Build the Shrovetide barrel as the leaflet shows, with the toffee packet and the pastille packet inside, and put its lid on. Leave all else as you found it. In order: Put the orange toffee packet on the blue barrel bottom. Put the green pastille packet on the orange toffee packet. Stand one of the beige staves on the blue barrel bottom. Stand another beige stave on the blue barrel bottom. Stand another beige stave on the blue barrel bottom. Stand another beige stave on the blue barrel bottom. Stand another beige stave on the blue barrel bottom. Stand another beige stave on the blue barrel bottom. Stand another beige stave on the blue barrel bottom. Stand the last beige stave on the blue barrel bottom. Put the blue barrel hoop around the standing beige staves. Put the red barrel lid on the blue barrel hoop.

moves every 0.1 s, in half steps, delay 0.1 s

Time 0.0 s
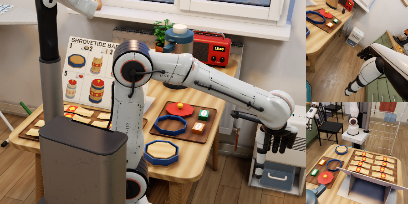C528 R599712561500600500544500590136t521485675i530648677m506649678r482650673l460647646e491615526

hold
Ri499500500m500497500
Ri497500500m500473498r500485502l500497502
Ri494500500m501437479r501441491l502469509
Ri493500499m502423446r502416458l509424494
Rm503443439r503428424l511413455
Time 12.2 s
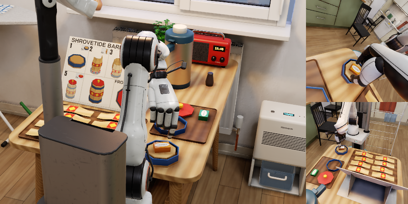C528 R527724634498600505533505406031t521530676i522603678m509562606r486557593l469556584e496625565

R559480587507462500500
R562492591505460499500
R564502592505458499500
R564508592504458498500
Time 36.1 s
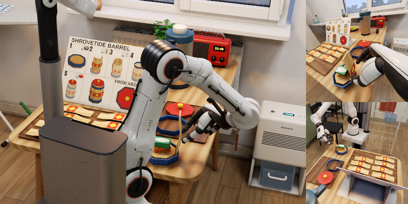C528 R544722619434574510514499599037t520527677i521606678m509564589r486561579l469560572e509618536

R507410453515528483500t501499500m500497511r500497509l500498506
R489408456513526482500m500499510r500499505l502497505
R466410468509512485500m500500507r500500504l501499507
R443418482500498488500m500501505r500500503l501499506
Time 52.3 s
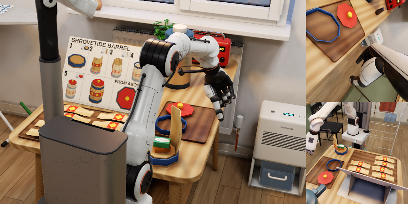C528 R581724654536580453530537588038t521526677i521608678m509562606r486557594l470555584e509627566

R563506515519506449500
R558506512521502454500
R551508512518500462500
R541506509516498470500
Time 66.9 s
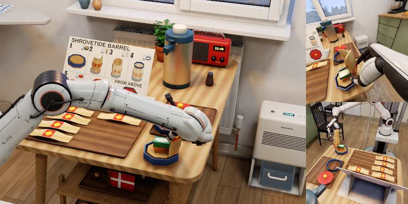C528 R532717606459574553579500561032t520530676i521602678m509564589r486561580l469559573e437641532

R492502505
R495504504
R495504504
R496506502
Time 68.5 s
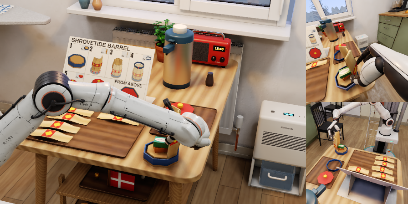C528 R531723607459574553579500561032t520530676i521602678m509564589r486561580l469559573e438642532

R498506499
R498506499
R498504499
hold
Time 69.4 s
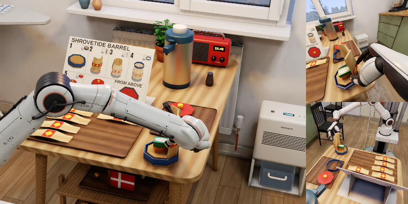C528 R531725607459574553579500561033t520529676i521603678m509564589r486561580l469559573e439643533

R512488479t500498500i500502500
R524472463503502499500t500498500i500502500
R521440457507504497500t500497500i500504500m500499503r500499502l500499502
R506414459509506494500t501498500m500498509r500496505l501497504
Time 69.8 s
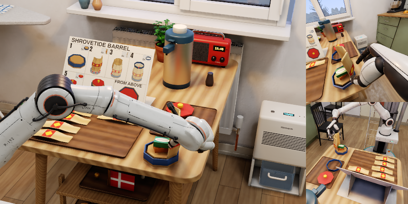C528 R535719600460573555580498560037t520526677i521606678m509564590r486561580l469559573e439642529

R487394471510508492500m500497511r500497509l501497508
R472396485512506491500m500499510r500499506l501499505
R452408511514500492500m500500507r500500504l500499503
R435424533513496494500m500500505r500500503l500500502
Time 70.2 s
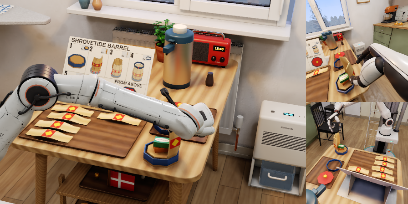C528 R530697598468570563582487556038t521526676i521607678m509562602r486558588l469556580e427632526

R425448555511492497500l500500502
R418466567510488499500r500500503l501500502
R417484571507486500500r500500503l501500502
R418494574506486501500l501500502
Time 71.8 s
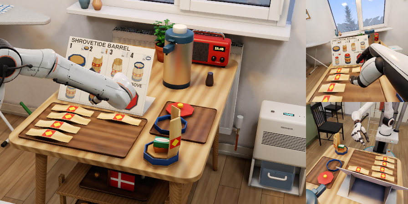C528 R455704650444568548551482584038t521526676i521608678m509561605r486557594l469556584e401621539

R403550518491486499500
R404550512491486499500
R404552508489488498500
R404552505488488497500
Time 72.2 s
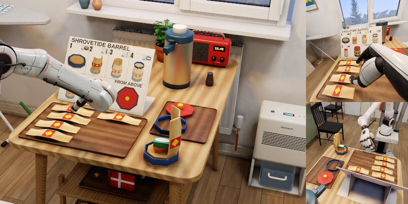C528 R434716653441572537542488590038t521526676i521608678m509561605r486557594l469556584e397620540

R401552501488488497500
R405552499488488497500
R413552497489490498500
R429550494491492499500
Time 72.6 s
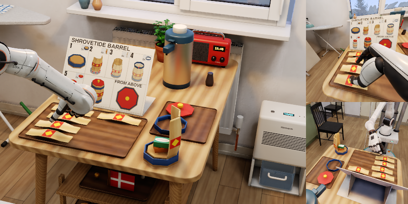C528 R413728652440576525534496594038t521526676i521608678m509561605r486557594l469556584e393619542

R455552494494494499500
R483548497
R498530499
hold
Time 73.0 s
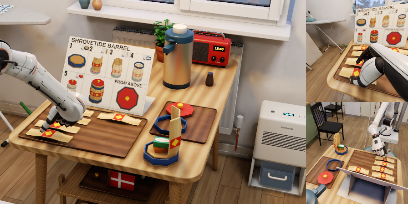C528 R407738652439577522532498595038t521526676i521608678m509561605r486557594l469556584e394621545

hold
hold
hold
R501500498
hold
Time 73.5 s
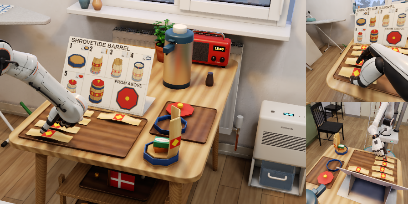C528 R407738652440577522532498595038t521526676i521608678m509561605r486557594l469556584e394621546

hold
R501498498
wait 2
R501518491
R503536488503498499500
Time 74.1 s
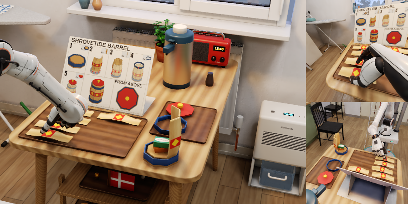C528 R408739651440577522532498595038t521526676i521608678m509561605r486557594l469556584e395621546

R502534489
R500520496
R498510499
R499508497
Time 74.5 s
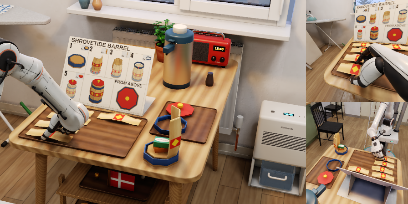C528 R408745650439576522531497595038t521526676i521608678m509561605r486557594l469556584e398623549

R498504492
R497500486
R494498482
R494498482
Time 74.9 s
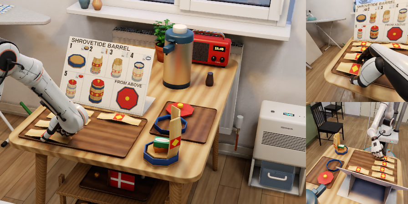C528 R407745648440577522531497595038t521526676i521608678m509561605r486557594l469556584e397622548

R497500493
R502502504
R501508505
R499508502
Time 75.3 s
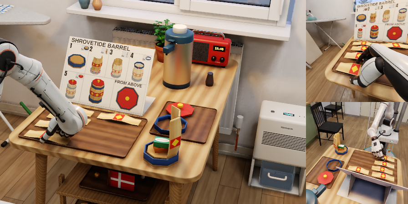C528 R407746647440577522531497595038t521526676i521608678m509561605r486557594l469556584e398622549

R498506499
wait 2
R501498498
Rt500503500i500497500
Rt500505500i500495500
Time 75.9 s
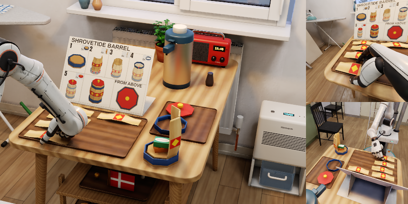C528 R407747647440577522531497595037t521526676i521607678m509561605r486557594l469556584e398623549

Rt500505500i500495500
Rt500505500i500495500
Rt500502500i500497500
Rt501507499i501492499m500500497r500501497l501500498
Rt501512498i502487498m500499495r500500496l501501496
Rt501514497i502487497r500500496
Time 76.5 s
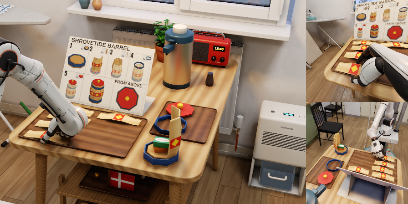C528 R407747647440577522531497595031t521530677i521603678m509561604r486557592l470556583e398623549

Rt501515497i502486497m500500495r500500496l501501496
Rm500500495r500500496l501501497
Ri501486498r500501496l501501497
Rm500500496r500501496l500501497
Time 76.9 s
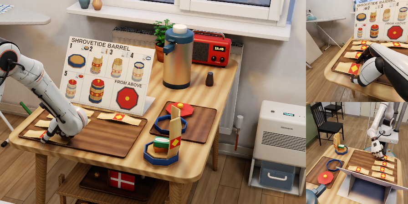C528 R407747647440577522531497595029t522531676i522602678m509561597r486557587l470557578e398623549

Rm500500496r500501496l500501497
Rt500511498i501489498m500500497
Rt500504499i500496499m500500501r500500501l500500501
Rt500499500i500501500m500500503r500499503
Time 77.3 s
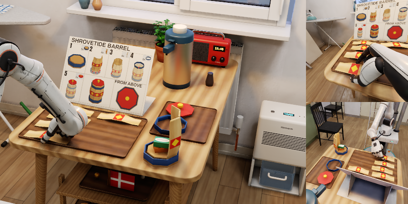C528 R407747647440577522531497595030t522531676i521602678m509561593r486558583l470558575e398623549

Rt500499500
Rt500498500i501502500r500500501
Rt500498500i500502500
Rt500497500i500503500
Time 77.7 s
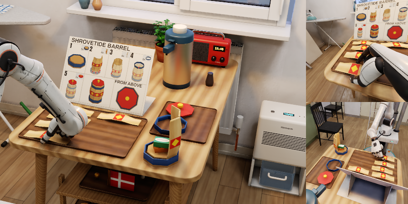C528 R407747647440577522531497595033t521528676i521605678m509561596r486557586l469558577e398623549

Rt500498500i500502500
Rm500500504r500500503l500500502
R498496499m500500507r499501505l500499502
Rm500501507r499501505l500499502
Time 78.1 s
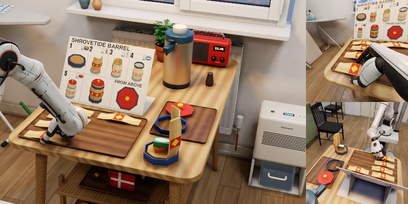C528 R407747648439576522531497595036t521526676i521607678m509561599r486558588l469558578e398623549

Rm500501505r500500503l500499502
R501498498r500500503l500500502
Rm499500502l500500502
Rr500499502l500500502
Rt500503500i500497500l501498504
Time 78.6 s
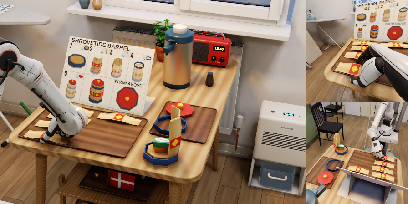C528 R407747647440577522531497595037t521526676i521607678m509561605r486558593l469557581e398623549

Rt500505500i500495500r500499501
Ri500495500
Rt500504500i500495500
Rt500502500i500496499
Rt501507499i501491498m501501497r500501497l500501497
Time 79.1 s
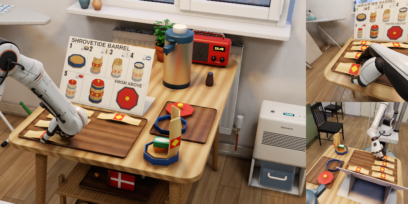C528 R407747647440577522531497595032t521529677i522604678m508561605r486557594l470555585e398623549

Rt501513498i501487498m501500495r500500496l501501496
Rt501514498i501487498r500500496
Rt501514498i501487498m500500495r500500496l501501496
Rt501514498m500500496r500500496
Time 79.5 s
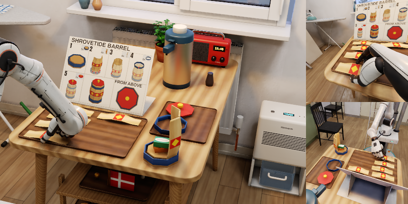C528 R407747647440577522531497595031t522530677i522603678m509562600r486557589l470556580e398623549

Rm500500496r500500496l501501497
Rm500500496r500501496l500501497
Rm500500496r500501496l500501497
R499494497m500500496r500501496l500501497
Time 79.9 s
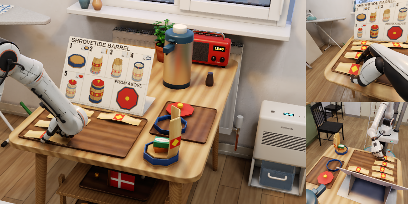C528 R407747647440577522531497595031t522530677i522603678m509562594r486558584l470558576e398623549

R502472497499502502500m500501496r499501496l500501497
R508450495497506505500
R527440482490516520500
R548442466484526535500m500501498r500502499l500500499
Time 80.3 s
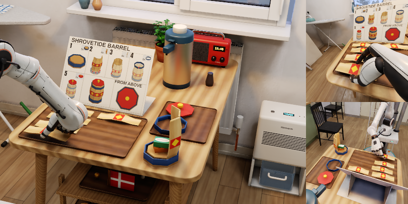C528 R409738646436573523537502593031t522530677i521603678m509563590r486558581l469559573e395620543

R561450457481532542500
R557460455479532543500
R557468455478534545500r499502499
R557474455476532544500
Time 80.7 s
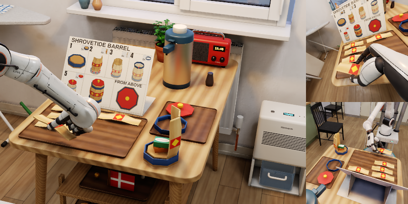C528 R421728637423554532554530579031t522530677i521603678m509564589r486560580l469559572e395619537

R556480454474532543500
R554484453474532543500
R551488454474532543500
R551492451473532545500
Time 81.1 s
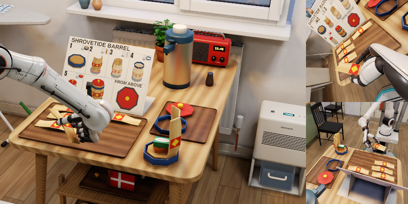C528 R433723628418535545556561556031t522530677i521603678m509564589r485561579l469559572e398619535

R550494453474530543500
R550494453474530543500
R547494453472530542500
R545494452472532542500
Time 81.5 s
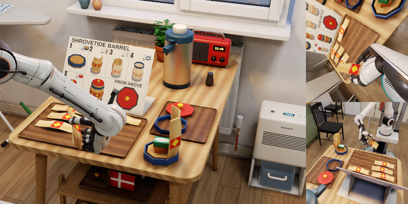C528 R444721618422519560543586528031t522530677i521603678m509564589r485561579l469559572e402620533

R545496452472532542500
R544496454473530540500
R542496453472530542500
R541494455472532542500
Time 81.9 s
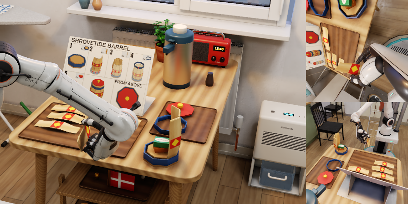C528 R454720609435511575518598501031t522530677i521603678m509564589r485561579l469559572e406621531

R541494455473532540500
R541494455473532540500
R542494458472532542500
R542494458471532541500
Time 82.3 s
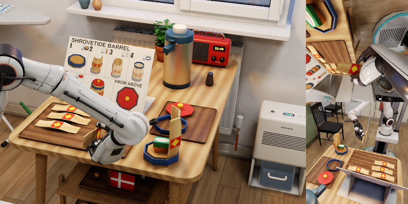C528 R464718600453511588485597480031t522530677i521603678m509564589r485561579l469559572e410622529

R541492459472532539500
R540492461473532540500
R541490464473532540500
R543490468472532539500
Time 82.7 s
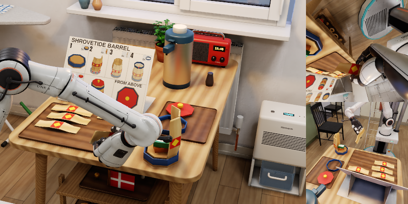C528 R474717591472520594451581468031t522530677i521603678m509564589r485561579l469559572e414624527

R546490470472534539500t500514497
R546492474475534538500
R549490481475534538500
R555488486473536540500
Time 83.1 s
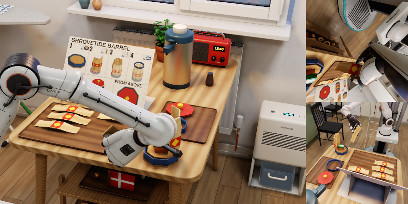C528 R486716585489535593423556470031t521531676i521603678m509564589r485561579l469559572e421628526

R560488497473536540500
R568490508476536539500
R574490524476536539500
R579492536479538539500
